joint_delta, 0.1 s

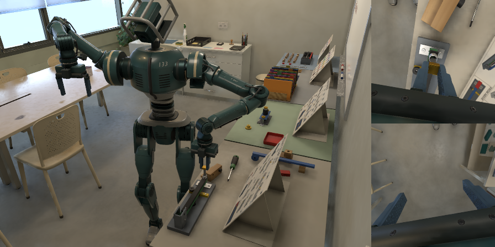R joints -20 138 36 107 -45 84 -142, 390 -253 483, 0 0 -100, 0 100 0, 110. L joints 50 68 -74 120 -114 78 -141, 352 288 131, 1 0 -100, 24 97 0, 19. Torso joints 492. Base. Camera 1439 435 925, -87 -18 -46, -19 98 -3

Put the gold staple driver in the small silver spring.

L494497496494493492500492 B500500500
